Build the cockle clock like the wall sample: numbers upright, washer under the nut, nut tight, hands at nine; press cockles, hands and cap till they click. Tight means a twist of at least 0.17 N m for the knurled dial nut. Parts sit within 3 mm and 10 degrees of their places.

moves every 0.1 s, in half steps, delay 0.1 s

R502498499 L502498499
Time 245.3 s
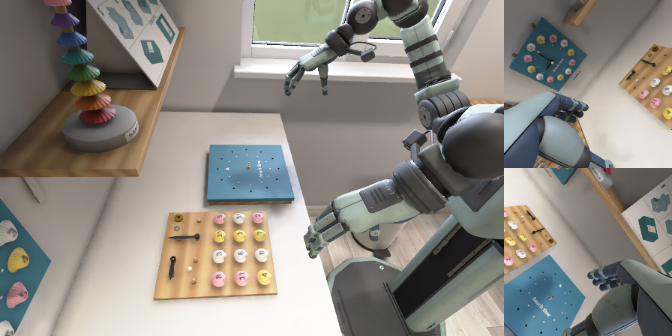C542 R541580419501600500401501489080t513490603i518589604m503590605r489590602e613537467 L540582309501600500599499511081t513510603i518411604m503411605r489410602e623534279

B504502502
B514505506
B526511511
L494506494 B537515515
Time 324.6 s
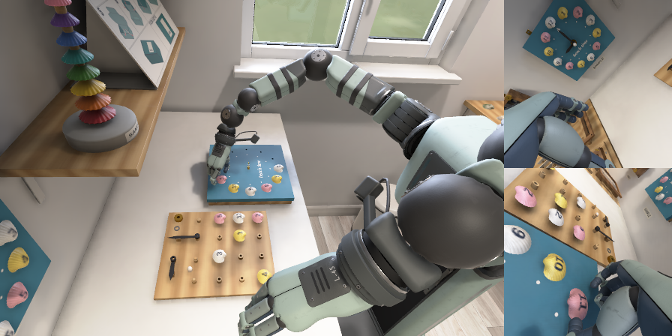C542 R486655411502600500456501410029t513510591i513569591m505537563r492534556e554573450 L517582282501600500598499520081t513510603i518411604m503411605r489410602e603534259

R493488477
R492494475e488508487
R495498478
R498502488
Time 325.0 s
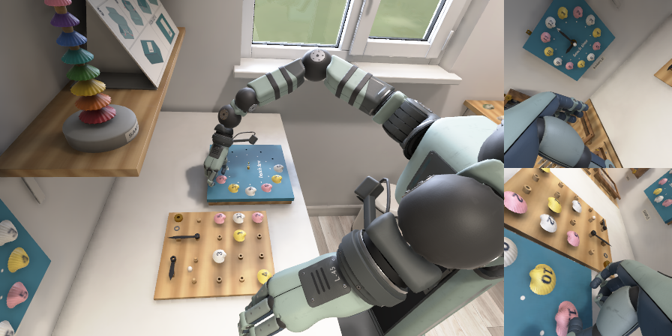C542 R484654406502600500456501410029t513510591i513568591m505537563r492534556e552573448 L517582282501600500598499520081t513510603i518411604m503411605r489410602e603534259

R501504496
R502508499
R507518502
R510530505
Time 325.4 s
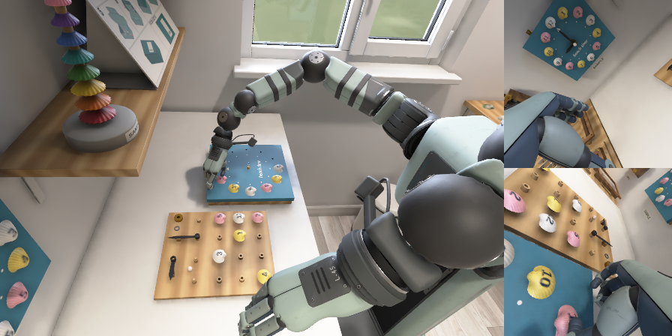C542 R484655406501600500456500410028t512511591i513568591m505537563r492534556e552574448 L518582282501600500598499520081t513510603i518411604m503411605r489410602e603534259

R514540510
R516546512
R514546510t502497501
Rt504496501
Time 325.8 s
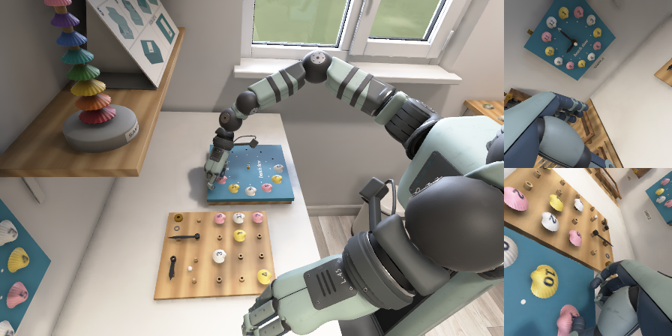C542 R485656406500600501456501410026t510514590i513568591m505537563r492534556e551574448 L518582281500600500598500520081t513510603i518411604m503411605r489410602e602534259

hold
Rt505495501
R511540509t505494502
R506518505t505494502
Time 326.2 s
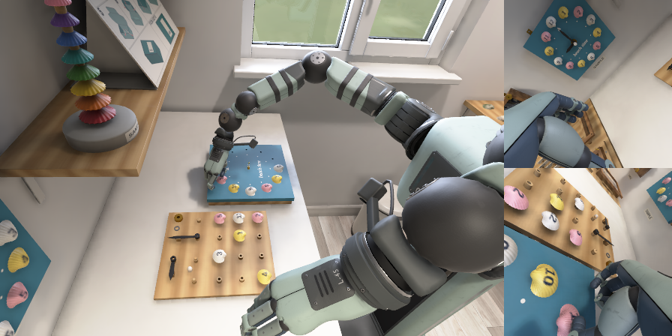C542 R484656406500600502456502410026t511513590i513568591m505537563r492534556e551574447 L518582281501600500598499520081t513510603i518411604m503411605r489410602e602534259

R500494500t506494502
R501476497t505494501
R506458494
R512448471t498501499
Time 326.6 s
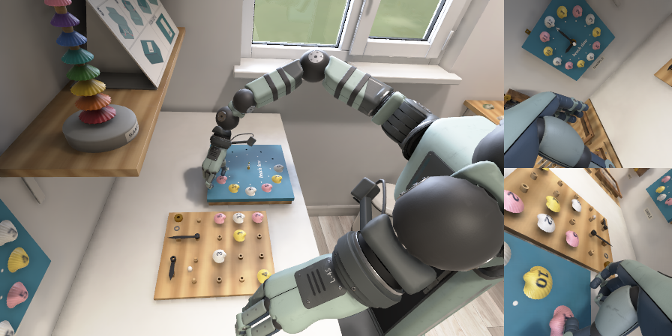C542 R483652405502600501456502410033t517507591i513568591m505537563r492534556e552571448 L517582282501600500598499520081t513510603i518411604m503411605r489410602e603534259

R513454441499498503500t497503499
R512472417t497503499
R512492404501498502500
R513506402501498502500t499501500
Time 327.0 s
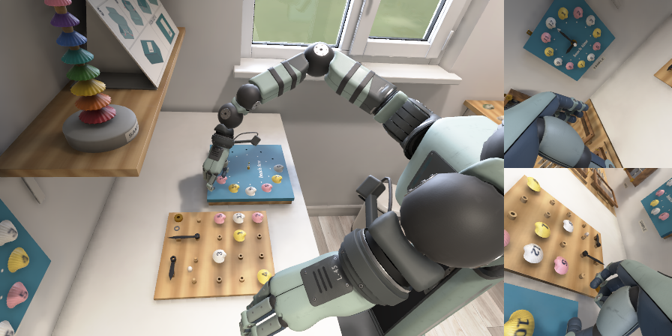C542 R486646390501600500457501410029t513510591i513568591m505537563r492534556e550567443 L517582282501600500598499520081t513510603i518411604m503411605r489410602e603534259

R515514407500496500500e472510458
R513528435
R508540466499498503500
R503534489499498503500
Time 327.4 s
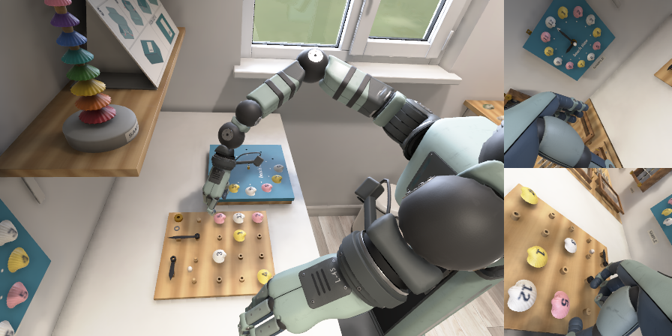C542 R488651375501600500459501409029t513511591i513568591m505537563r492534556e546570437 L517582281501600500598499520081t513510603i518411604m503411605r489410602e603534259

R501524497
hold
hold
hold
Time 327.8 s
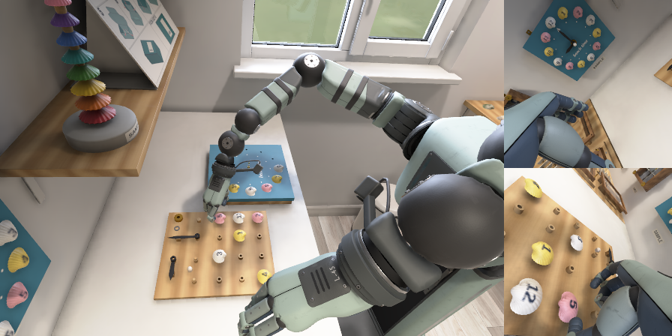C542 R487654375500600500459500409029t513511591i513568591m505537563r492534556e545572436 L517582282501600500598499520081t513510603i518411604m503411605r489410602e603534259

hold
R503500501
hold
R503500501
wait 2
R503512501501498502500
R503524501
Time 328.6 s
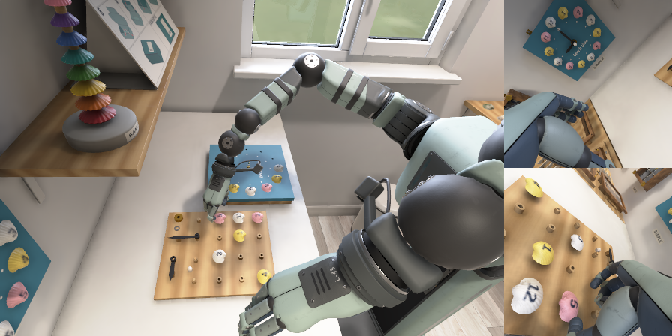C542 R488655375500600500460500408029t513511591i513568591m505537563r492534556e545572436 L517582282501600500598499520081t513510603i518411604m503411605r489410602e603534259

R502530499500498500500
R502526499
R502520499
R502512499
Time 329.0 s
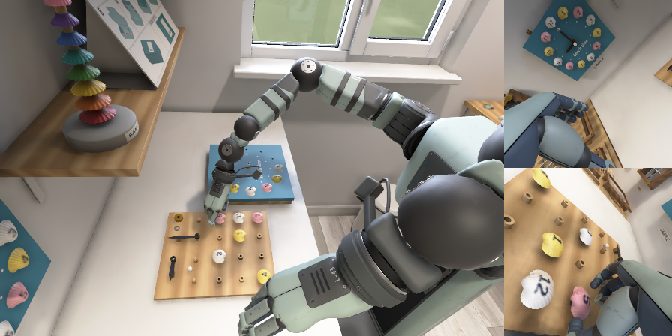C542 R488661375500600500461500408029t513511591i513568591m505537563r492534556e544575435 L517582282501600500598499520081t513510603i518411604m503411605r489410602e603534259

R502506499
hold
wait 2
Rt501504500i501497500
Rt501506500i501495500
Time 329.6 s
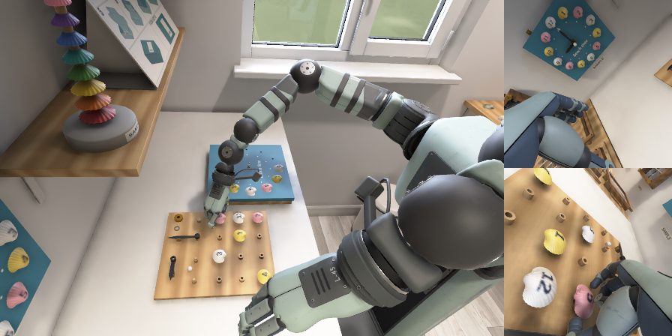C542 R487662375500600500461500408029t513511591i513568591m505537563r492534556e543576435 L517582282501600500598499520081t513510603i518411604m503411605r489410602e603534259

hold
Ri500495500
Ri500495500
Rt499497500i500495500
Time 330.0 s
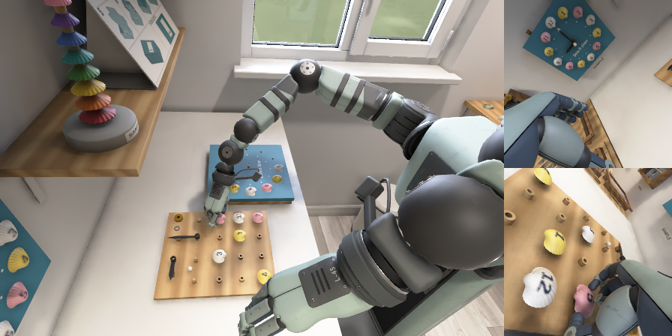C542 R488662375500600500461500408021t514516591i514562592m505537563r492534556e543576435 L517582282501600500598499520081t513510603i518411604m503411605r489410602e603534259

Rt499498499i500499499
Rt500502499i500498499m500500498r500500499
Ri500497498m500500497r500500497
R503496501t501504499
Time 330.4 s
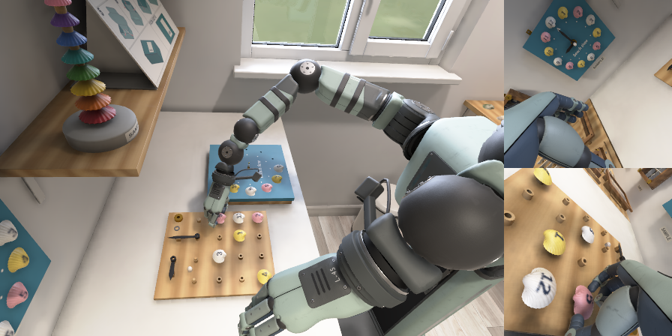C542 R487662375500600500461500408020t513515590i514560591m505537562r492534555e543576435 L517582281501600500598499520081t513510603i518411604m503411605r489410602e603534259

R503494501t501504499i501496499m500500497
R503490501t500503500i500496500m500500497r500500498
R502482499
R502472499t500503499i501495499m500500498r500501498
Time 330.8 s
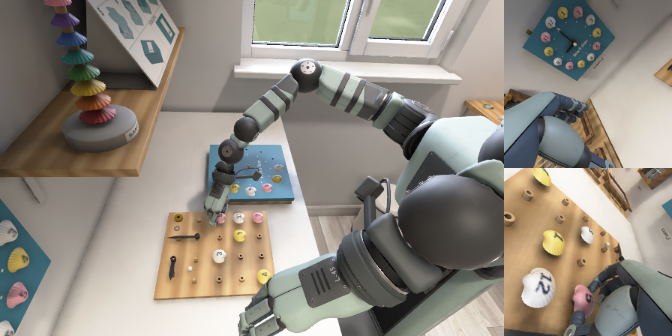C542 R488661375500600500461500408018t514517590i514559591m505537558r492534552e544575435 L517582282501600500598499520081t513510603i518411604m503411605r489410602e603534259

R505458503t500504499i501494499
R506440506
R518436524
R535450552500502500500
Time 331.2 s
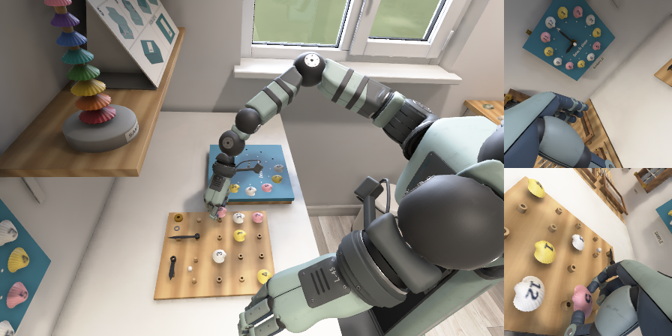C542 R488651376500600500461500408017t514518591i514558592m505537556r492535550e547568439 L517582282501600500598499520081t513510603i518411604m503411605r489410602e603534259

R547470576500504500500e549490569
R551488585500504500500e555504575
R553496588e561512575
R555500588502502499500
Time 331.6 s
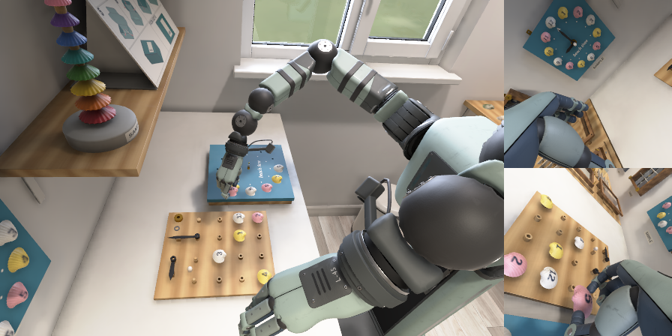C542 R498646392500600500458500409017t514518591i514558592m505537556r492535550e560568455 L517582282501600500598499520081t513510603i518411604m503411605r489410602e603534259

R554498586502504499500
R554498586
R554498586500502500500
R555498588500502500500
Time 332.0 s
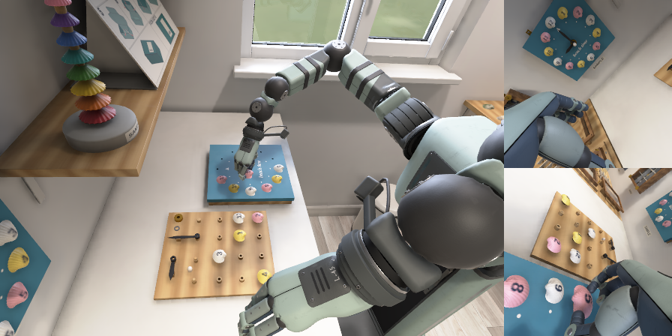C542 R509646410500600500457500410017t514518591i514558592m505537556r492535550e576575468 L517582282501600500598499520081t513510603i518411604m503411605r489410602e603534259

R554498586502504499500
R553498584
R555502583502502499500e560596519
R556504585500502500500e558572511
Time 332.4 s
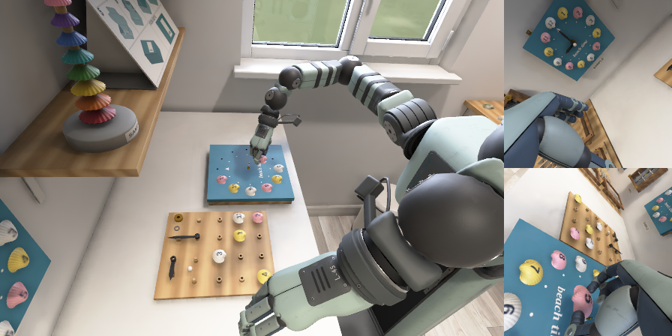C542 R520646428499600500455499411017t514518591i514558592m505537556r492535550e591594476 L517582282501600500598499520081t513510603i518411604m503411605r489410602e603534259

R548514575501504497500e550542505
R533528551e532520503
R517534526502504499500e520508502
R505526509502504499500e511500501
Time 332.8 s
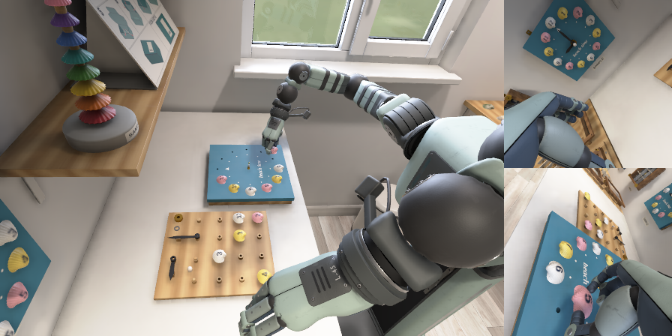C542 R529650441500600500453500412017t514518591i514558592m505537556r492535550e600601476 L518582282501600500598499520081t513510603i518411604m503411605r489410602e603534259

R501514502
hold
hold
hold
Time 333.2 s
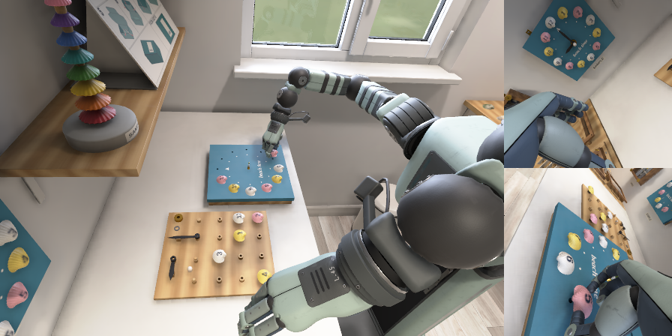C542 R529653442500600500452500412017t514518591i514558592m505537556r492535550e600601476 L517582282501600500598499520081t513510603i518411604m503411605r489410602e602534259

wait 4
R503498497
hold
hold
hold
R503502495
R503506491
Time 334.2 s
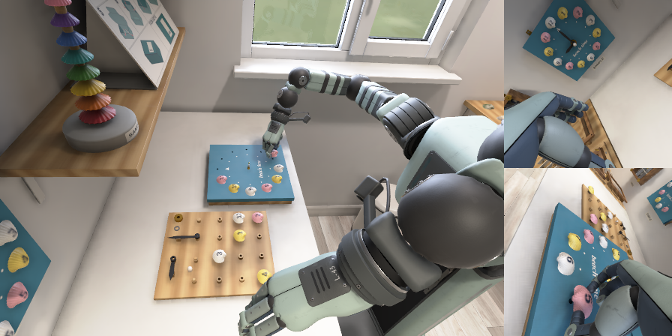C542 R529653442500600500452500412017t514518591i514558592m505537556r492535550e600601476 L517582282501600500598499520081t513510603i518411604m503411605r489410602e602534259

R504506492499500498500
R503506495
R501506497
R502508499
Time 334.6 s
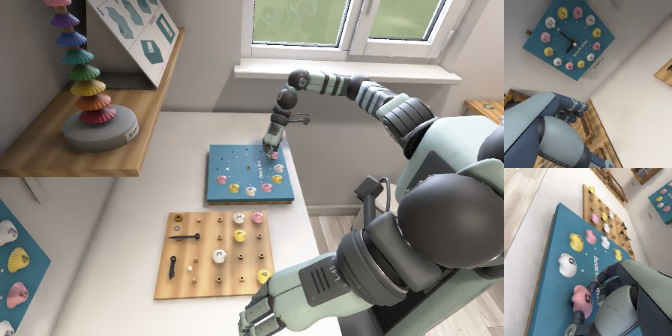C542 R529655441501600500452500412017t514518591i514558592m505537556r492535550e600601476 L517582282501600500598499520081t513510603i518411604m503411605r489410602e602534259

R502510499
R502512499
R504514499
R504516499500500500500
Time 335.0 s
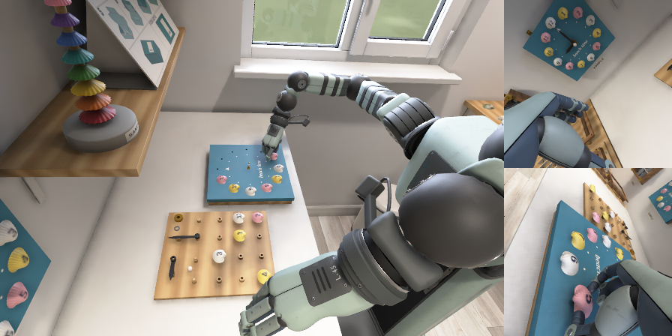C542 R529656441500600500452500412017t513518590i514558591m505537556r492535550e600601476 L518582282501600500598499520081t513510603i518411604m503411605r489410602e602534259

R504516499
hold
hold
hold
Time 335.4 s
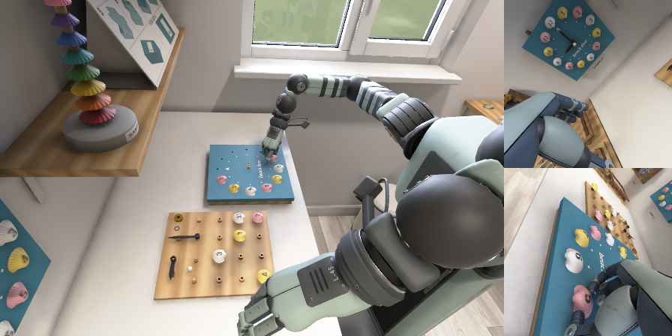C542 R529658441501600500452500412017t514518591i514558592m505537556r492535550e600601476 L517582282501600500598499520081t513510603i518411604m503411605r489410602e602534259

Rt499502499i500497499
Rt501500500i500499500
Rt500499500i500501500
hold
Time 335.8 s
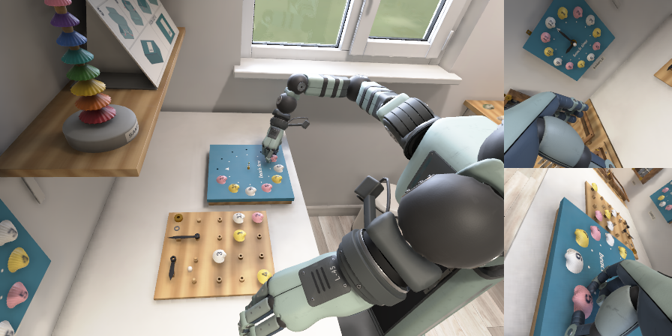C542 R529658441500600500452500412017t514517591i514559592m505537556r492535550e600602476 L517582282501600500598499520081t513510603i518411604m503411605r489410602e602534259

Rt500498500i500501500
Rt500498500i500502500
Rt499494500i499506500
Rt498493500i498511499m500500503r500499502
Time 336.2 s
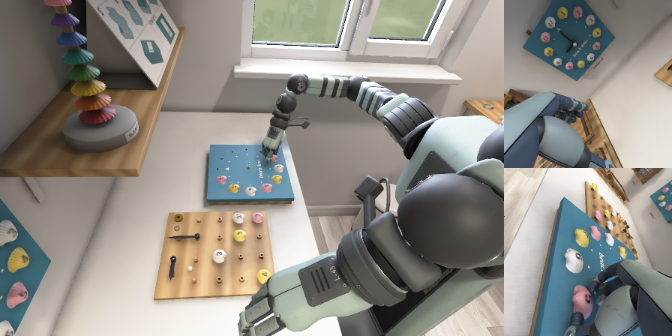C542 R529658441500600500452500412022t513514591i514561592m505537556r492535550e600602476 L517582282501600500598499520081t513510603i518411604m503411605r489410602e602534259

Rt499496500i499511499m500500504r500499504
Rt500498500i499508499m500500505
Ri500501500r500500503
Ri500498501
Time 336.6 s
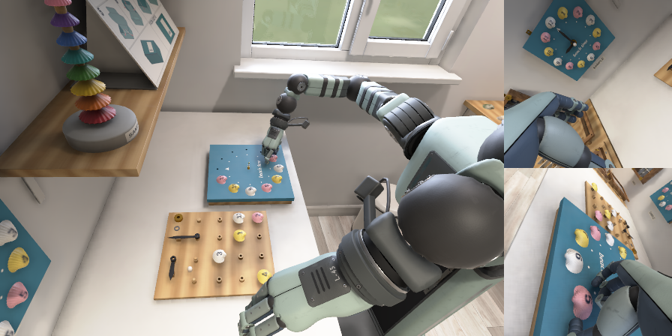C542 R529658441500600500452500412031t512510591i513571591m505536562r492534555e600602476 L517582282501600500598499520081t513510603i518411604m503411605r489410602e602534259

Ri500497501
Rt501499500
hold
Ri500499500
R502496499i500499500
R502492499
R501486497t500501500
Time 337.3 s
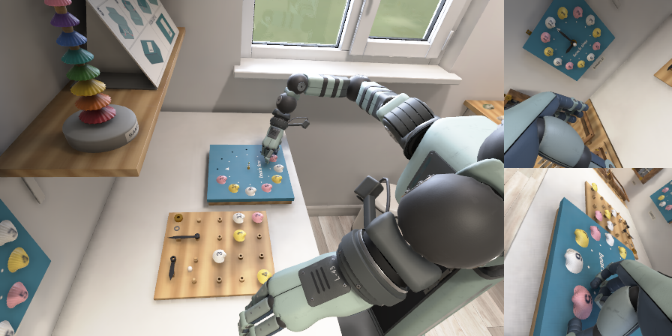C542 R529658441501600500452500412030t513509591i513568592m505537562r492534555e600601476 L517582282501600500598499520081t513510603i518411604m503411605r489410602e602534259

R503482497
R503480495
R498482488
R494488481
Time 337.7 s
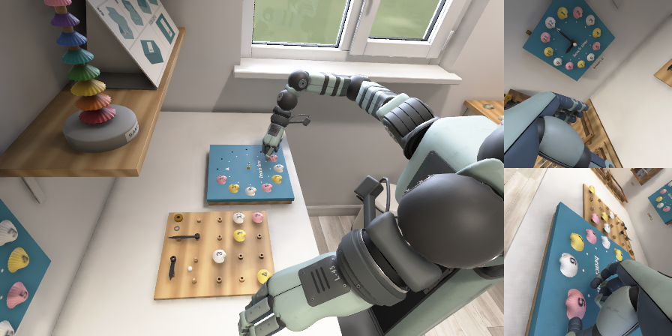C542 R529654440500600500452500412029t513510591i513568592m505537562r492534555e599601476 L517582282501600500598499520081t513510603i518411604m503411605r489410602e602534259

R494492473
R494496475
R497500482
R499504490
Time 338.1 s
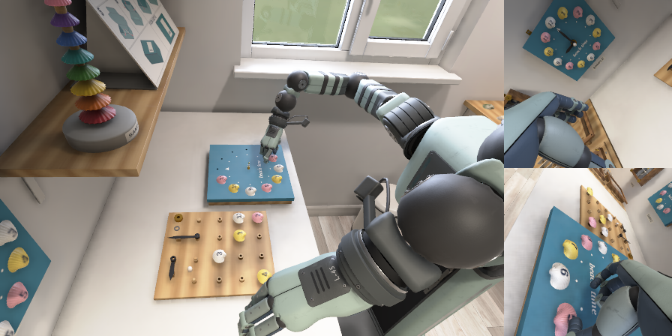C542 R527654435500600500452500412029t513511591i513568592m505537562r492534555e597599476 L517582282501600500598499520081t513510603i518411604m503411605r489410602e602534259

R501506496
R504510499
R507518502
R509524503
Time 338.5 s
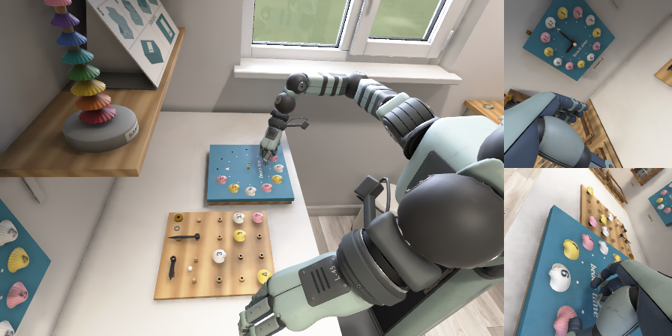C542 R527655435500600500452500412029t513511591i513568592m505537562r492534555e597599476 L518582282501600500598499520081t513510603i518411604m503411605r489410602e602534259

R511530503
R509532503
R508530504
R508530504t502498501
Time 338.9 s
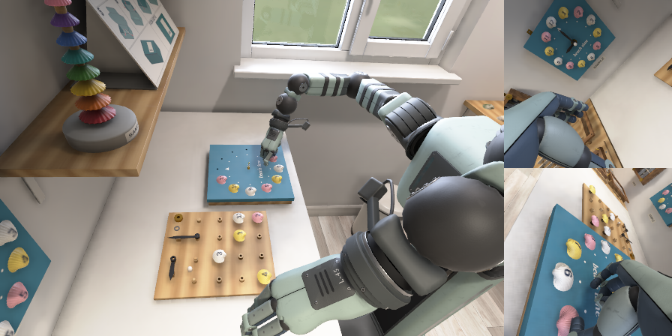C542 R527655435499600502452501412027t512512590i513568592m505537562r492534555e597599476 L518582281501600500598499520081t513510603i518411604m503411605r489410602e602534259

Rt502497501
hold
R505520503t503497501
R500502500t503496501
R499484498
